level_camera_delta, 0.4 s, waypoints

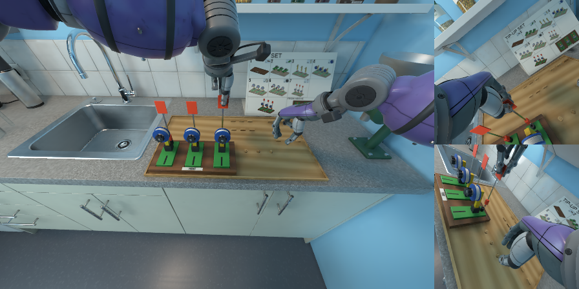R 214 309 354, 0 100 0, -54 -1 84, 22, tips 15 28 124, 23 65 125, 6 66 126, -10 40 66. L 21 211 413, 1 100 7, -4 7 -100, 0, tips 15 -41 124, 24 -51 125, 7 -51 125, -10 -42 56. Base. Head 2 44. Camera 426, 0 69 72, 100 0 0

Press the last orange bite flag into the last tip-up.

R501500500499500499501t500500500i500500500r500500500 L500501498497500501500t507459473i494522488m497521486r500500501 B500500500
